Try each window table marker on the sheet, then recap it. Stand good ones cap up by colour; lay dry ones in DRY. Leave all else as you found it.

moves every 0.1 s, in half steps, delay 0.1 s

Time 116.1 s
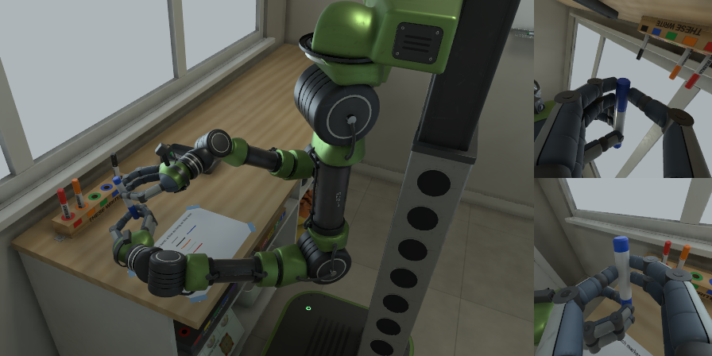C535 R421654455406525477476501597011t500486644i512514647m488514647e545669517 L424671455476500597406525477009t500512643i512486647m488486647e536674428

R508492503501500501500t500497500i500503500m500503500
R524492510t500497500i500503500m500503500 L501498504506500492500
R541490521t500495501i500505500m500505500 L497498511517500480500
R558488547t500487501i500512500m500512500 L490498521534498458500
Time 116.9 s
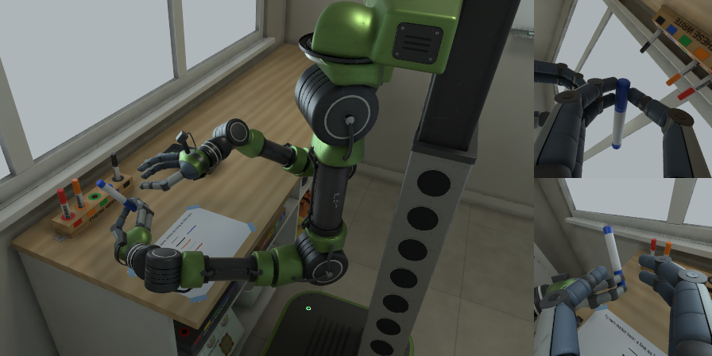C535 R435651470406525477476500597042t500470645i512529647m488529647e561673525 L420669460470479593425565490009t500512643i512486647m488486647e535674428

R577494626 L466492562571492413500
R565494605 L463492571573494411500
R549496578 L459490575573494411500
R528496545 L456488580571494410500
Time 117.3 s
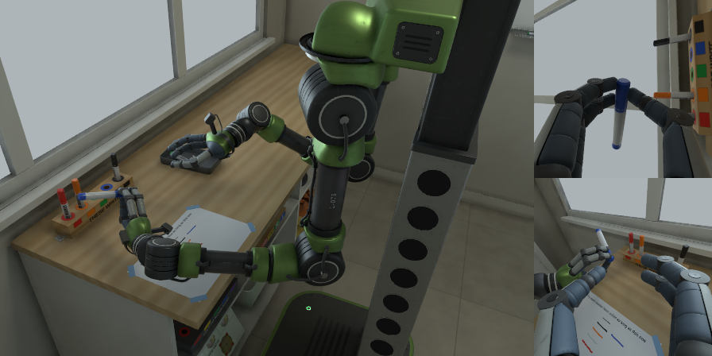C535 R448650491406525477476500597044t500469645i512530647m488530647e574674529 L414668471450462578468592524009t500512643i512486647m488486647e533674427

R513498521 L453488583570494411500
L451486587571492413500
L449484590571492413500
L447482594573494411500
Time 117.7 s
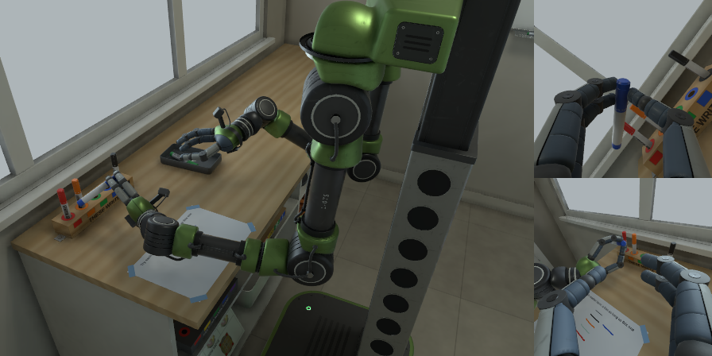C535 R450650495406525477476500597044t500469645i512530647m488530647e576674529 L404666486426465558513577563009t500512642i512486647m488486647e527674428

L446482596571494413500
L446482596568494415500
L449482590563494424500
L460486571550496439500
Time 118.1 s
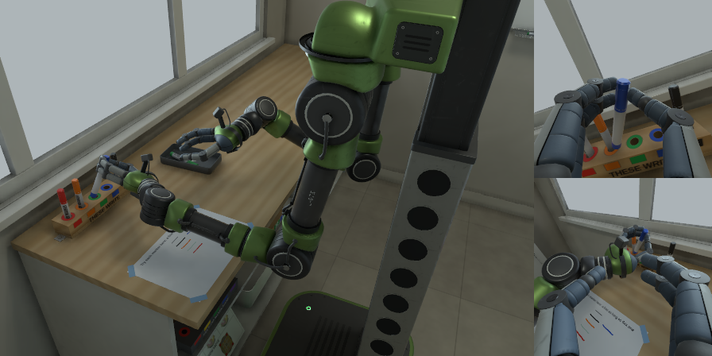C535 R450650495406525477476500597044t500469645i512530647m488530647e576674529 L392663504410489543540523589009t500512642i512486647m488486647e515673433

L473490547534498458500
L487494524517500477500
hold
hold
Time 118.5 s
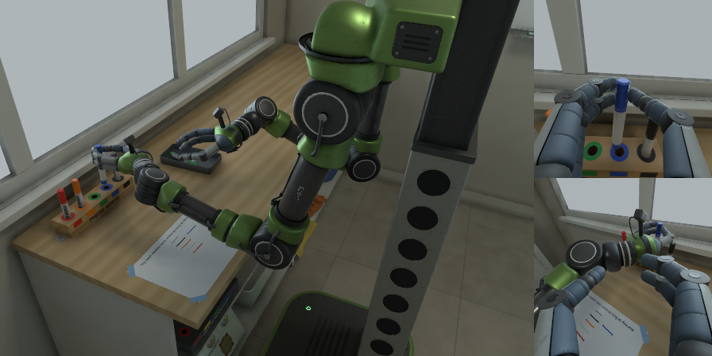C535 R450650495406525477476500597044t500469645i512530647m488530647e576674529 L388662511409500541541501591009t500512642i512486647m488486647e510672436

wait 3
L501498499
R501500499 L500498497
hold
L501498499
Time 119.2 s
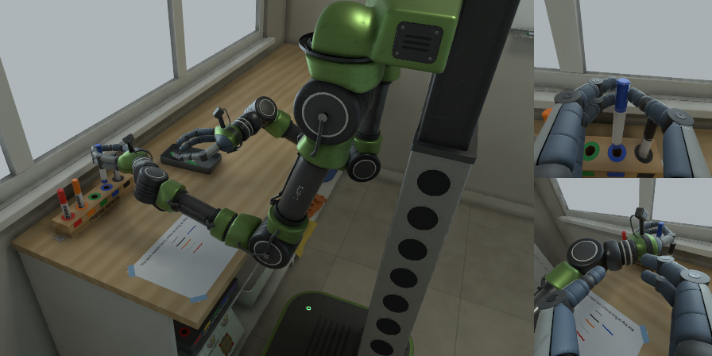C535 R450650495406525477476500597044t500469645i512530647m488530647e576674529 L388662510409500541541501591009t500512642i512486647m488486647e510672436

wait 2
L503502500501500499500
L503508500t500463473i500535478m500537477
L503516500504500499500
L503520500
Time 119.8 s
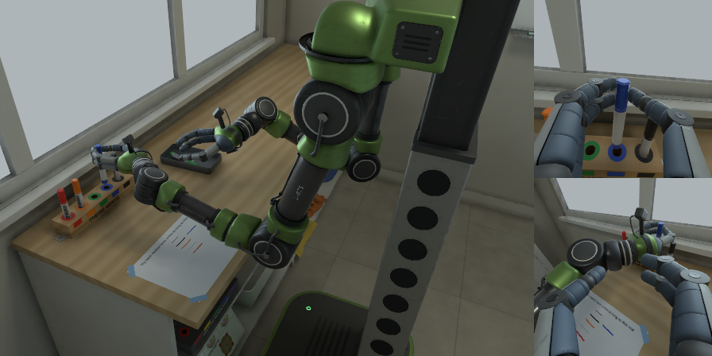C535 R450650495406525477476500597044t500469645i512530647m488530647e576674529 L388663510409501541541500591009t500512643i512486647m488486647e510672436

L501522501
L501522501
L501516501
L503512500
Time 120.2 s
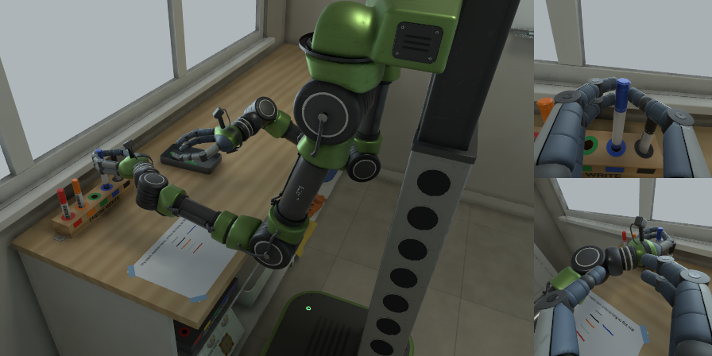C535 R450650495406525477476500597044t500469645i512530647m488530647e576674529 L388667511409500541541499591009t500512643i512486647m488486647e511672436

hold
hold
hold
L501506499
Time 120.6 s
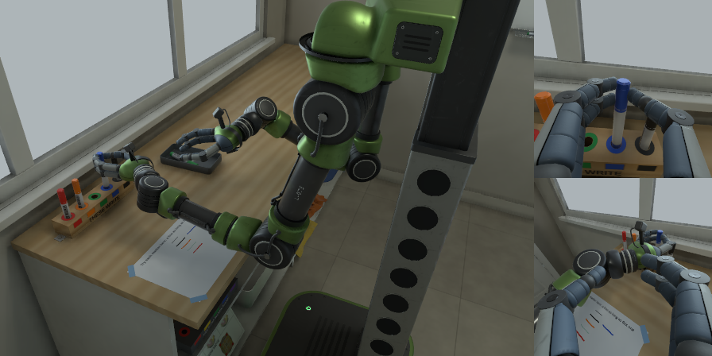C535 R450650495406525477476500597044t500469645i512530647m488530647e576674529 L388668511409500541541499591009t500512643i512486647m488486647e511672436

L501516499
L501530499
L503536500t500470481i500528485m500529484
L503532500t500489495i500510496m500511496
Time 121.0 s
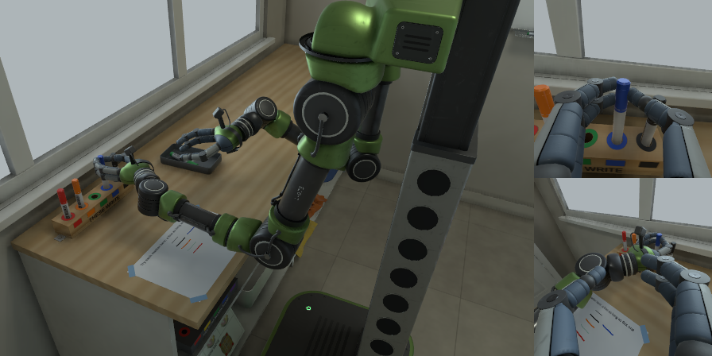C535 R450650495406525477476500597044t500469645i512530647m488530647e576674529 L388673511409500541541499591009t500512643i512486647m488486647e511672436

L501522501t500501500i500499500m500499500
Lt500502500i500498500m500498500
L503504500t500503500i500497500m500497500
L511500494t500503500i500497500m500497500
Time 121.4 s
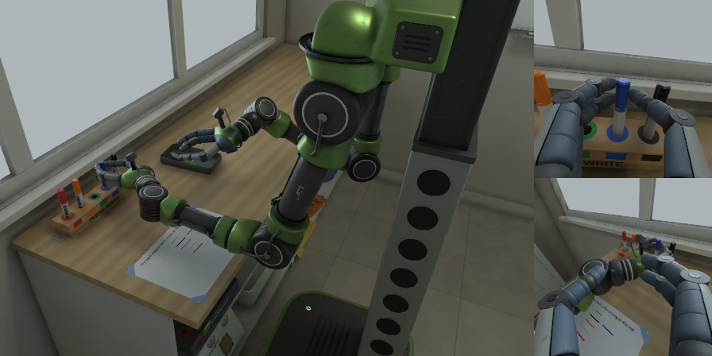C535 R450650495406525477476500597044t500469645i512530647m488530647e576674529 L388676511409500541541499591015t500515643i512483647m488483647e511672436

L523498489t500507501i500495499m500494499
L545494478t500506502i500496500m500496500
L568490469t500506502i500495500m500495500
L589476459t500510501i500490500m500490500
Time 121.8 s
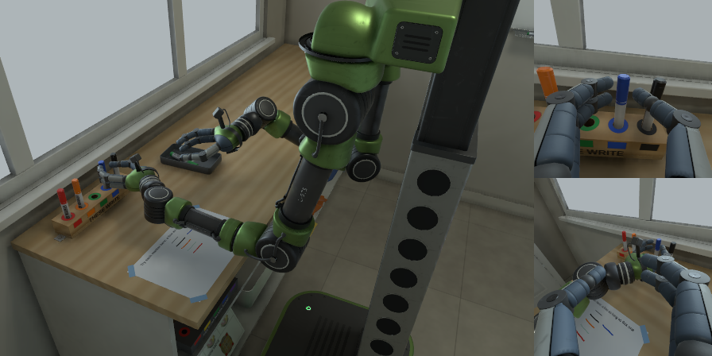C535 R450650495406525477476500597044t500469645i512530647m488530647e576674529 L395675508409500541541499591027t500522645i512479647m488478647e518673433

L602462455t500509501
L598456457
L584458462
L552470476
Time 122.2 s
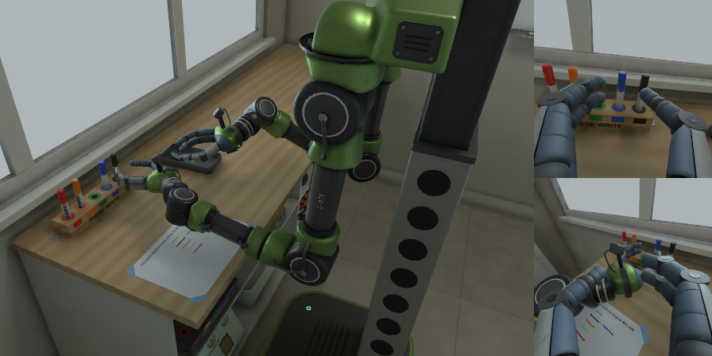C535 R450650495406525477476500597044t500469645i512530647m488530647e576674529 L412669500409501541541499591044t500531646i512470647m488470647e534674426

Lt500501500
hold
hold
L503498500
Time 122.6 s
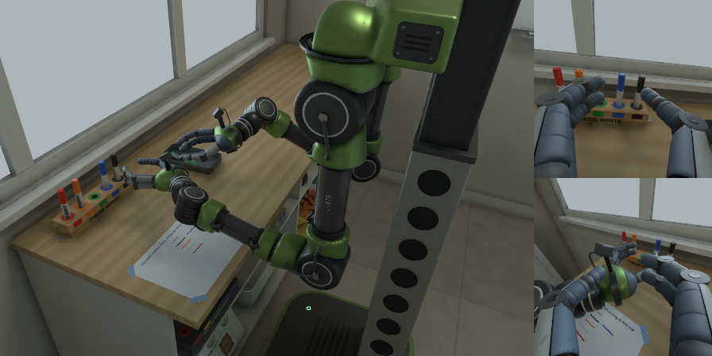C535 R450650495406525477476500597044t500469645i512530647m488530647e576674529 L414667499409500541541499591045t500531646i512470647m488469647e537674425

hold
hold
hold
hold
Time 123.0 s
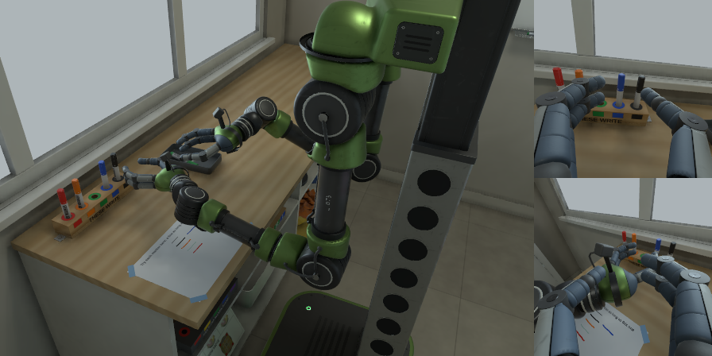C535 R450650495406525477476500597044t500469645i512530647m488530647e576674529 L415667499409500541541499591045t500531646i512470647m488469647e537674424

hold
hold
hold
hold
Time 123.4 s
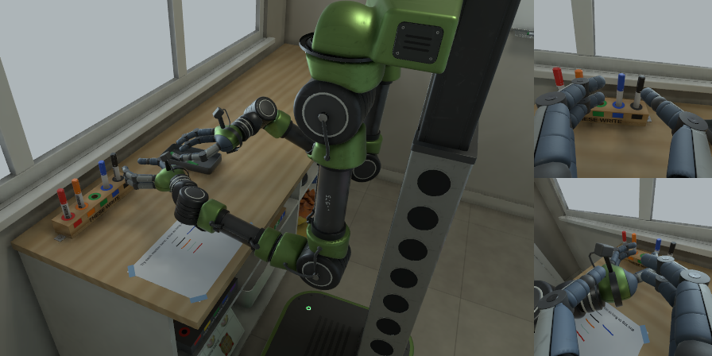C535 R450650495406525477476500597044t500469645i512530647m488530647e576674529 L415667499409500541541499591045t500531646i512470647m488469647e537674424

hold
hold
hold
hold
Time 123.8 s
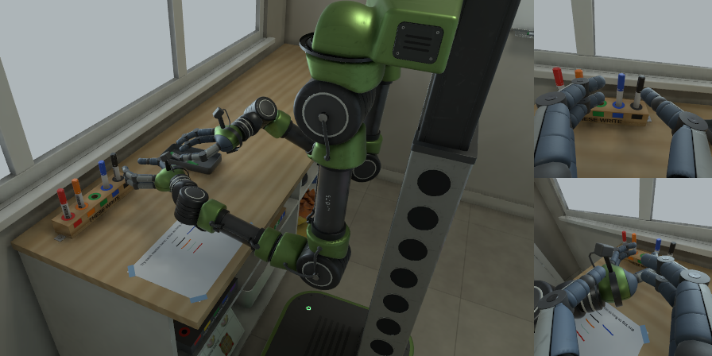C535 R450650495406525477476500597044t500469645i512530647m488530647e576674529 L415667499409500541541499591045t500531646i512470647m488469647e537674424

done
